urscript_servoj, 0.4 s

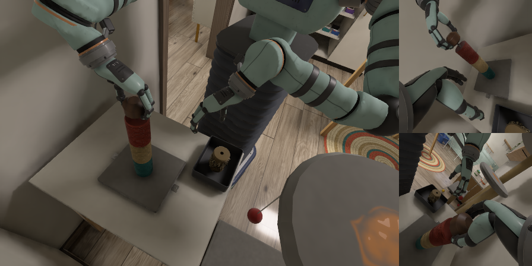R joints 74 18 -37 37 122 -106 -45, 575 -56 323, 0 0 -100, -23 97 0, 45, tips 13 10 104, 18 68 105, 3 67 106. L joints 45 38 -51 115 60 -93 75, 449 68 272, 0 0 -100, -92 40 0, 72, tips 13 4 104, 18 -81 105, 3 -81 105. Torso joints 340. Base. Camera 766 217 672, -54 -28 -79, -62 77 15
servoj([1.2851, 0.3180, -0.6537, 0.6464, 2.1274, -1.8425, -0.7907]) # right
rq_move(114) # right
set_thumb([0.013, 0.010, 0.104]) # right
set_index([0.018, 0.068, 0.105]) # right
set_middle([0.003, 0.067, 0.106]) # right
servoj([0.7886, 0.6626, -0.8896, 2.0047, 1.0435, -1.6243, 1.3100]) # left
rq_move(26) # left
set_thumb([0.013, 0.004, 0.104]) # left
set_index([0.018, -0.081, 0.105]) # left
set_middle([0.003, -0.081, 0.105]) # left
set_torso([0.340])
set_base([0.000, 0.000, 0.0000])

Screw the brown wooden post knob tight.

servoj([1.2779, 0.3100, -0.6530, 0.6319, 2.1151, -1.8306, -0.8115]) # right
rq_move(162) # right
set_thumb([0.014, 0.024, 0.103]) # right
set_index([0.017, 0.059, 0.104]) # right
set_middle([0.004, 0.063, 0.105]) # right
set_index([0.018, -0.082, 0.105]) # left
set_middle([0.003, -0.082, 0.105]) # left
set_base([0.000, 0.000, -0.0001])
